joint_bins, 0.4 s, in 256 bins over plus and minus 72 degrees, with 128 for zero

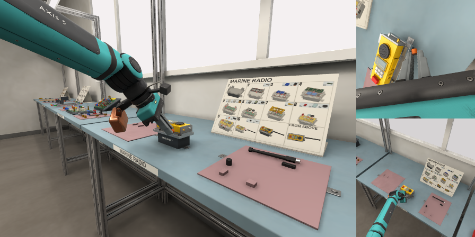R joints -26 -13 120 -31 46 -86, 597 168 80, 60 -12 -79, -65 -65 -40, 10. Camera 277 -254 216, 64 75 -18, 76 -65 -1

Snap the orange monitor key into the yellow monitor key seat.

121 129 130 122 117 85 0
